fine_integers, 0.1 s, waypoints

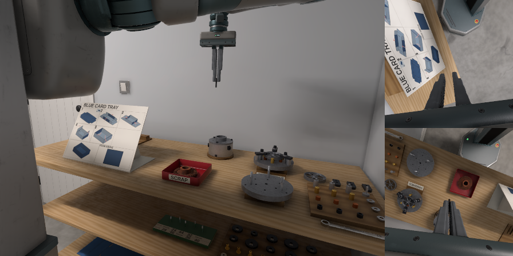R 491 -349 394, -1 0 -100, -3 100 0, 4. L 424 359 369, 0 0 -100, -93 37 0, 19. Base. Camera -370 -477 390, 95 24 -21, 25 -97 1
49100,-34946,39397,534,-31266,-29,437,42427,35899,36861,-17603,25999,0,1862,0,0,0

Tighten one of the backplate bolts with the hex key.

56774,-34212,38265,1011,-31372,22,0,42475,35859,36852,-17568,26024,-50,1862,5,34,6
